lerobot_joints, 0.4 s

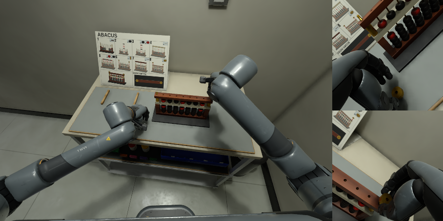R joints 20 38 -24 124 19 -94 50, 554 -206 192, 1 0 -100, 99 -15 1, 17, tips 16 28 123, 25 62 125, 6 61 124, -14 42 56. L joints 18 46 -49 121 16 -66 47, 503 99 62, 0 0 -100, -95 32 0, 37, tips 16 -20 123, 26 -74 125, 6 -73 125, -13 -40 66. Torso joints 686. Camera 125 -2 634, 62 -2 -79, -3 -100 0
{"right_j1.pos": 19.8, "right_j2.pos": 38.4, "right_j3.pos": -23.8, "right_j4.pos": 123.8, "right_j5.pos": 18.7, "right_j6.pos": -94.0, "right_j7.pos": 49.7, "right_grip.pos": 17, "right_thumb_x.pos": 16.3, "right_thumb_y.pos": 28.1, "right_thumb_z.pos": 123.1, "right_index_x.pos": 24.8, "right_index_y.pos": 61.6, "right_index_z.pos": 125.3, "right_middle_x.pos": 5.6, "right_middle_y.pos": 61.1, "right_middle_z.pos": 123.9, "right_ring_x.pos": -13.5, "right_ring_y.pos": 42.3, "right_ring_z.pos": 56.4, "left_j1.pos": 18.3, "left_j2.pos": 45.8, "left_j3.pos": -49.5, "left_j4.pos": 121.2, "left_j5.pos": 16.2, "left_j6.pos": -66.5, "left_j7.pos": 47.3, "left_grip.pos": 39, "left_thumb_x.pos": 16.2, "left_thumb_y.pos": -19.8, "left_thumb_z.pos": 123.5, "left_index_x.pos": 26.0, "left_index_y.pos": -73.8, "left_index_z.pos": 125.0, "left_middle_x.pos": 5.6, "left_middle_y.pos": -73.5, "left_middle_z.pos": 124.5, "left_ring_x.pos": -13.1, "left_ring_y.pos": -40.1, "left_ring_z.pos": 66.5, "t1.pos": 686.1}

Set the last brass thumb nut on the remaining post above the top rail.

{"right_j1.pos": 19.0, "right_j2.pos": 38.6, "right_j3.pos": -24.4, "right_j4.pos": 123.3, "right_j5.pos": 18.1, "right_j6.pos": -92.5, "right_j7.pos": 50.1, "right_grip.pos": 2, "right_thumb_x.pos": 18.9, "right_thumb_y.pos": 46.5, "right_thumb_z.pos": 117.4, "right_index_x.pos": 23.9, "right_index_y.pos": 49.1, "right_index_z.pos": 121.3, "right_middle_x.pos": 5.6, "right_middle_y.pos": 54.2, "right_middle_z.pos": 120.9, "right_ring_x.pos": -13.4, "right_ring_y.pos": 42.3, "right_ring_z.pos": 56.3, "left_j1.pos": 18.3, "left_j2.pos": 45.8, "left_j3.pos": -49.5, "left_j4.pos": 121.3, "left_j5.pos": 16.3, "left_j6.pos": -66.5, "left_j7.pos": 47.3, "left_grip.pos": 39, "left_thumb_x.pos": 16.3, "left_thumb_y.pos": -19.1, "left_thumb_z.pos": 123.5, "left_index_x.pos": 26.3, "left_index_y.pos": -73.8, "left_index_z.pos": 125.0, "left_middle_x.pos": 5.6, "left_middle_y.pos": -73.1, "left_middle_z.pos": 124.5, "left_ring_x.pos": -13.2, "left_ring_y.pos": -40.6, "left_ring_z.pos": 66.4, "t1.pos": 686.1}
